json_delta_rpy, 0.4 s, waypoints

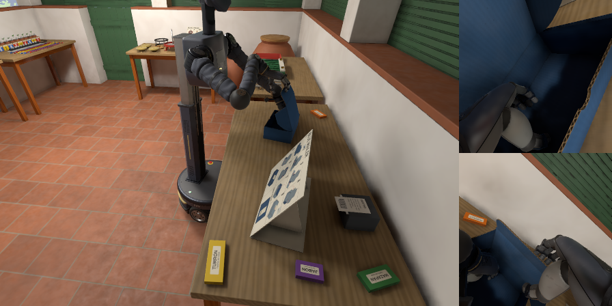R 477 -17 274, 27 6 -96, 94 21 28, 52, tips 15 14 124, 21 83 125, 4 80 125, -12 79 122, -27 81 109. L 516 62 17, 1 0 -100, -84 54 -1, 62, tips 15 -8 124, 21 -86 125, 4 -85 125, -13 -86 122, -28 -89 109. Base. Camera 665 -1380 780, -28 77 -57, 94 34 0

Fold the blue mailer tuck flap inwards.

{"right": {"position": {"x": -5.1, "y": 1.7, "z": -38.4}, "rotation": {"roll": -0.2, "pitch": 0.6, "yaw": 0.2}, "grip": 0.51, "thumb": {"thumb_x": 0.4, "thumb_y": 0.1, "thumb_z": 0.0}, "index": {"index_x": -0.4, "index_y": -6.9, "index_z": 0.0}, "middle": {"middle_x": 0.0, "middle_y": -0.7, "middle_z": 0.0}, "ring": {"ring_x": 0.0, "ring_y": 0.1, "ring_z": 0.0}, "little": {"little_x": 0.0, "little_y": -0.7, "little_z": -0.1}}, "left": {"position": {"x": -1.8, "y": 1.9, "z": -11.4}, "rotation": {"roll": 0.2, "pitch": 0.6, "yaw": 0.1}, "grip": 0.69, "thumb": {"thumb_x": 0.9, "thumb_y": 0.2, "thumb_z": 0.2}, "index": {"index_x": 0.0, "index_y": 0.4, "index_z": 0.2}, "middle": {"middle_x": 1.0, "middle_y": -6.0, "middle_z": 1.0}, "ring": {"ring_x": -0.2, "ring_y": 0.1, "ring_z": -0.2}, "little": {"little_x": -0.1, "little_y": 0.0, "little_z": 0.2}}}
